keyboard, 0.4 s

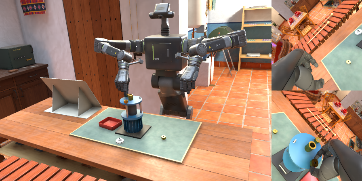R -90 446 1222, 0 100 0, -17 0 -99, 12, tips 16 28 124, 15 66 125, 7 43 66, -9 40 59, -22 40 53. L 224 406 1058, 0 100 0, 60 0 80, 21, tips 14 -22 124, 15 -73 126, 6 -43 73, -10 -41 66, -21 -39 59. Base. Camera 1519, -2 33 94, 100 7 0

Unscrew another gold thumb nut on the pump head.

R> d1 s1 e47 z2 thumb 0 -1 0 index 0 2 0 middle 0 0 2 ring 0 0 2 little 0 0 2 L> x1
